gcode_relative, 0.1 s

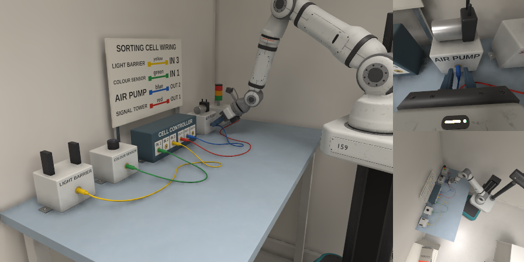R 78 -645 48, 24 -76 -61, -96 -29 -1, 24. Base. Camera 1032 271 406, -65 -71 -29, -74 67 -1

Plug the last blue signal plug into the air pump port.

G91 G1 X-0.6 Y1.0 Z2.7
